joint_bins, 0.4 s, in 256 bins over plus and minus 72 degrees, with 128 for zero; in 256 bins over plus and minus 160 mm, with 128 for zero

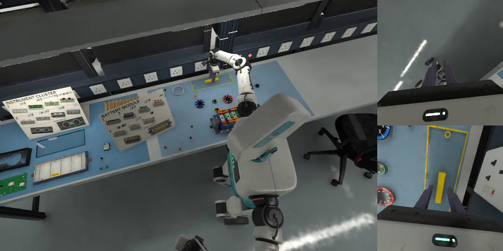R joints 73 97 -111 45 -59 65 -72, 156 -802 788, 1 -1 -100, 22 -98 1, 48. L joints 105 75 -73 119 110 -115 111, 334 341 1064, 0 0 -100, 88 -48 0, 22. Torso joints 335. Base. Camera 329 295 2004, 2 -48 -87, -100 2 -3

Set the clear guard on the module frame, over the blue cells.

126 124 120 124 138 123 125 97 128 128 128 128 128 128 128 45 128 128 128 128
